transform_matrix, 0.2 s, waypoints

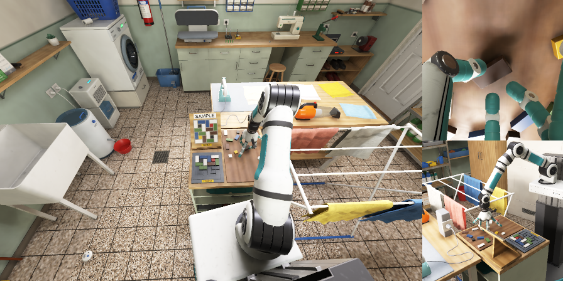R 580 -228 41, 0 0 -100, 91 41 0, 34, tips 0 -25 146, 110 -36 132, 14 20 146, -15 20 147, -113 -36 129. Base. Camera 17 167 885, 61 -15 -78, -24 -97 0
matrix: -0.412 0.911 0.001 0.580 0.911 0.412 0.001 -0.228 0.001 0.001 -1.000 0.041; gripper: 0.034; thumb: 0.000 -0.025 0.146; index: 0.110 -0.036 0.132; middle: 0.014 0.020 0.146; ring: -0.015 0.020 0.147; little: -0.113 -0.036 0.129
base: 0.000 0.000 0.000

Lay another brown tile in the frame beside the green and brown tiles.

matrix: -0.404 0.915 -0.001 0.580 0.915 0.404 0.002 -0.228 0.002 0.000 -1.000 0.033; gripper: 0.022; thumb: 0.000 -0.018 0.146; index: 0.114 -0.036 0.128; middle: 0.010 0.015 0.146; ring: -0.010 0.014 0.146; little: -0.112 -0.036 0.129
